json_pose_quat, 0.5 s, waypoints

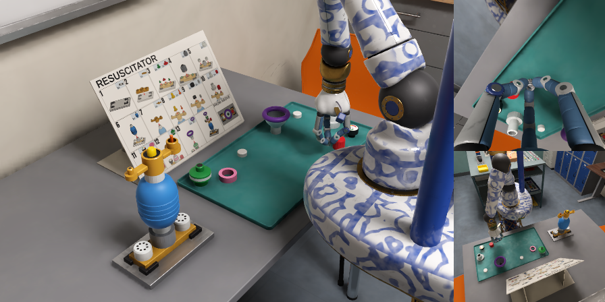R 327 -206 62, 1 -1 -100, 98 22 0, 9, tips 0 -10 146, 12 7 146, -11 6 145. Base. Camera -248 896 833, 54 -64 -55, -78 -63 -3
{"arm": {"position": [0.327, -0.206, 0.062], "rotation": [0.004, 0.624, 0.782, -0.001], "gripper": 0.009, "thumb": [0.000, -0.010, 0.146], "index": [0.012, 0.007, 0.146], "middle": [-0.011, 0.006, 0.145]}, "base": [0.000, 0.000, 0.000]}

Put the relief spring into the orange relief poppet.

{"arm": {"position": [0.345, -0.118, 0.200], "rotation": [0.000, 0.624, 0.782, 0.003], "gripper": 0.000, "thumb": [0.000, 0.001, 0.140], "index": [-0.004, -0.003, 0.137], "middle": [0.004, -0.002, 0.137]}}
